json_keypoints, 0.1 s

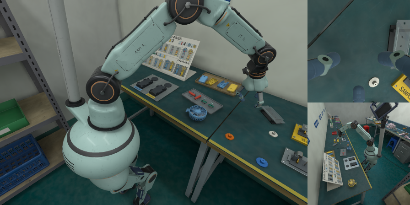R 485 -416 116, 26 -15 -95, 27 -94 22, 58, tips 0 -37 146, 32 19 146, -32 19 146. Base. Camera -263 -483 572, 56 54 -63, 70 -72 0
{"arm": {"points": [454.2, -398.4, 231.0, 474.6, -379.6, 107.8, 496.0, -452.8, 125.0], "thumb": [0.0, -36.8, 146.0], "index": [32.4, 18.7, 146.4], "middle": [-32.0, 18.5, 146.4]}, "base": [0.0, 0.0, 0.000]}

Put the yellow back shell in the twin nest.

{"arm": {"points": [492.2, -364.7, 221.1, 514.8, -344.7, 98.5, 538.3, -417.4, 116.1], "thumb": [0.0, -37.1, 146.1], "index": [32.7, 18.9, 146.4], "middle": [-31.7, 18.9, 146.4]}, "base": [0.0, 0.1, 0.000]}
